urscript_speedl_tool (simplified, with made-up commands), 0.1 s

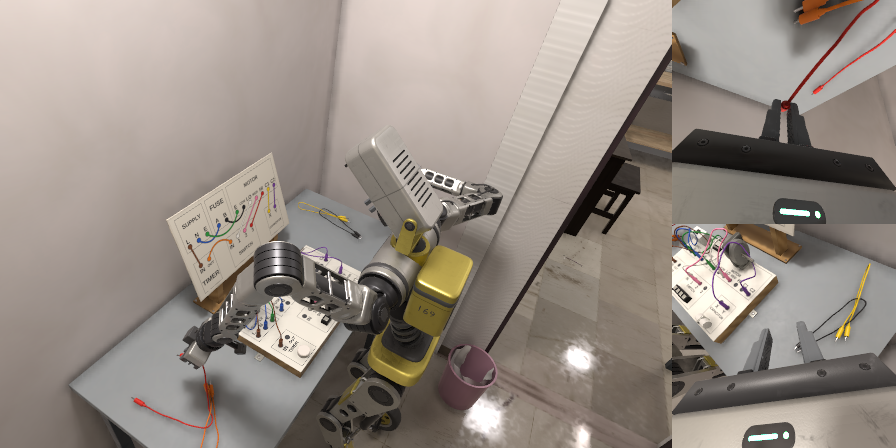R 246 942 1273, -71 66 -26, -35 0 94, 36. L -270 980 606, -54 83 15, -23 2 -97, 11. Base. Camera 1960, 8 63 77, 99 -12 0

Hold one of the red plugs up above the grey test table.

right: speedl(in_tool([0.000, 0.000, 0.000, 0.00, 0.00, 0.00]), a=5)
right: rq_move(173)
left: speedl(in_tool([-0.006, 0.010, -0.031, -0.13, 0.12, -0.19]), a=5)
left: rq_move(255)
set_base([0.000, 0.000, 0.00])
